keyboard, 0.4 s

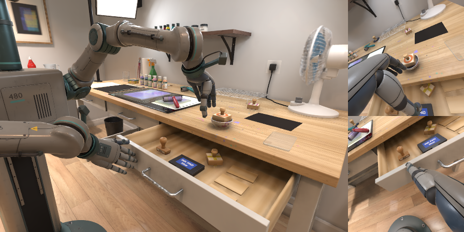R -226 311 552, -45 54 71, 88 39 26, 25, tips 56 104 74, 24 137 96, 5 150 97, -18 141 93, -40 120 81. L 113 161 572, 15 99 -2, -40 4 -91, 84, tips 15 2 122, 21 -96 121, 4 -97 123, -13 -98 119, -28 -96 101. Camera 383, 0 31 95, 100 -1 0

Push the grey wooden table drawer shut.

R> d63 f9 w64 i5 l5 index 2 2 -3 L> d16 r5 w24 i1 e16 j1
